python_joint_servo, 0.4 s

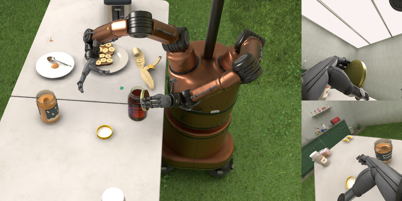R joints 10 38 -89 118 -82 -95 133, 301 -508 220, 69 64 -35, 53 -77 -35, 81, tips 12 -31 89, 18 110 90, 3 111 91, -10 111 88. L joints -17 69 24 112 -34 -78 23, 390 -294 235, 4 -100 -9, -74 3 -67, 81, tips 12 9 103, 18 -88 104, 3 -87 106, -10 -84 103. Torso joints 22. Camera 1420 -239 1399, -66 -2 -75, -6 100 3
right.servo_j([0.175, 0.663, -1.558, 2.054, -1.433, -1.659, 2.324])
right.gripper.move(0.081)
right.move_thumb(0.012, -0.031, 0.089)
right.move_index(0.018, 0.110, 0.090)
right.move_middle(0.003, 0.111, 0.091)
right.move_ring(-0.010, 0.111, 0.088)
left.servo_j([-0.294, 1.202, 0.427, 1.951, -0.593, -1.360, 0.403])
left.gripper.move(0.081)
left.move_thumb(0.012, 0.009, 0.103)
left.move_index(0.018, -0.088, 0.104)
left.move_middle(0.003, -0.087, 0.106)
left.move_ring(-0.010, -0.084, 0.103)
torso.move(0.022)

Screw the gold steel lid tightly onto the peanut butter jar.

right.servo_j([0.483, 0.706, -1.375, 1.967, -1.188, -1.672, 2.268])
left.servo_j([-0.434, 0.965, 0.466, 2.089, 0.083, -1.128, 0.120])
left.gripper.move(0.069)
left.move_thumb(0.011, -0.001, 0.105)
left.move_index(0.017, -0.081, 0.106)
left.move_middle(0.004, -0.079, 0.106)
left.move_ring(-0.010, -0.082, 0.103)
torso.move(0.021)
